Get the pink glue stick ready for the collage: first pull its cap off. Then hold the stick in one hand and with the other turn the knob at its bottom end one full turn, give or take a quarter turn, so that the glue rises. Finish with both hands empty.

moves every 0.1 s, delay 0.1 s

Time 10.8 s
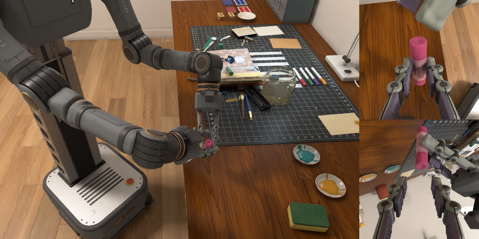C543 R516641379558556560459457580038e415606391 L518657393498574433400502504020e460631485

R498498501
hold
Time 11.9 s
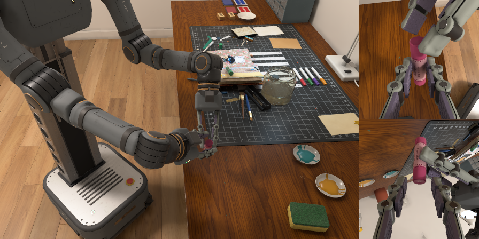C543 R516648384558556559459457581038e414609394 L518657393498574433400502504020e460631485

hold
hold
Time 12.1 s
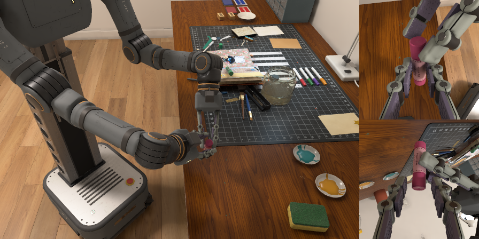C543 R516649385558556559459457581038e414610395 L518657393498574433400502504020e460631485

R498499501500500500462
hold
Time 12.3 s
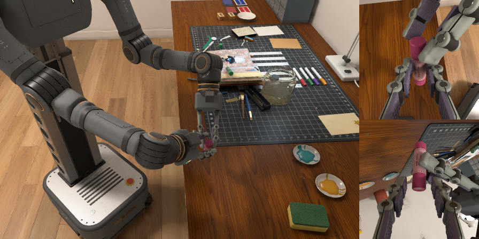C543 R516650385558556559459457581039e414610395 L518657393498574433400502504020e460631485

R498499501
hold
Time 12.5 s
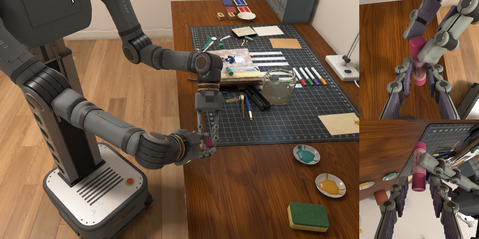C543 R516650385558556559459457581029e414610395 L518657393498574433400502504020e460631485

hold
hold
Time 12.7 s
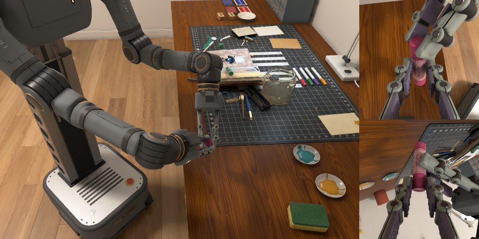C543 R516650385558556559459457581021e414610395 L518657393498574433400502504020e460631486

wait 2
R499494498
R498489495
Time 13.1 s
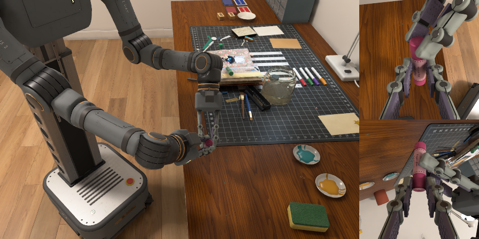C543 R516650385558556559459457581021e414610395 L518657393498574433400502504020e460631485

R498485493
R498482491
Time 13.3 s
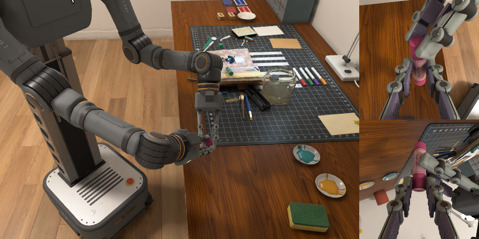C543 R516649385558556559459457581021e414609395 L518656393498574432400502504020e460631485

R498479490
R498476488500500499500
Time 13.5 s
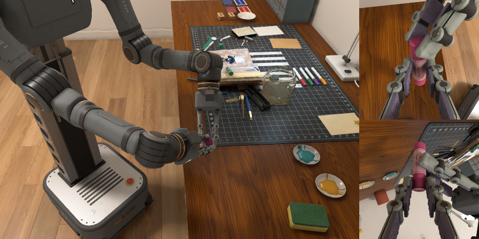C543 R516648384557557559459457581021e415609395 L518655392498573431400502504020e460631485

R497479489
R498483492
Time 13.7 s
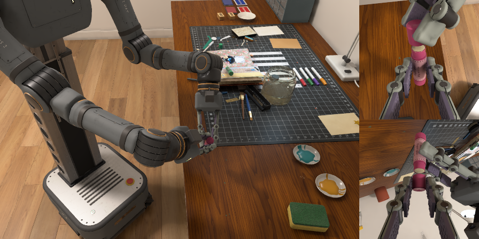C543 R516644382558556559459458581022e415608394 L518657393498574433400502504020e460631486

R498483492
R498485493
